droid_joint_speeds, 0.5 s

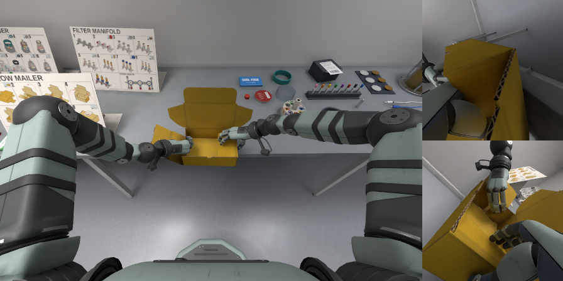R joints 100 32 42 87 -2 -23 -96, 528 -82 856, 4 20 -98, 23 95 20, 61, tips 13 8 105, 17 79 106, 4 85 105, -10 88 102. L joints 103 20 9 99 -44 17 -144, 551 105 840, 81 -9 -59, 15 99 5, 0, tips 13 -35 104, 18 -44 105, 4 -43 105, -11 -41 102. Torso joints 744. Base. Head 0 55. Camera 127 0 1466, 57 0 -82, 0 -100 0

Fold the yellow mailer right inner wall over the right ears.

[0.06, -0.09, -0.03, 0.01, 0.11, 0.05, 0.04, 0.48, 0.001, 0.007, 0.000, 0.000, -0.005, 0.000, 0.000, -0.005, 0.000, 0.000, -0.005, 0.000, 0.00, 0.00, 0.00, 0.00, 0.00, 0.00, 0.00, 1.00, 0.000, 0.000, 0.000, 0.000, 0.000, 0.000, 0.000, 0.000, 0.000, 0.000, 0.000, 0.000, -0.001, 0.000, 0.000, 0.000, 0.00, 0.00]
